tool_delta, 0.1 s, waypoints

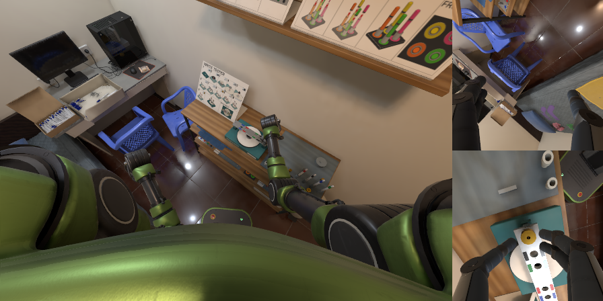R 265 843 494, -3 100 -3, -76 -5 -64, 36, tips 0 -27 145, 12 26 146, -12 26 146. L -435 766 269, -35 82 45, -12 44 -89, 126, tips 0 75 145, 12 -74 147, -12 -74 147. Base. Camera 981, 0 90 44, 100 0 0

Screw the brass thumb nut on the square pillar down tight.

R501500512501500481495t500503499i500497500m500497500 L500500500501501501500i500500500m500500500 B500500500
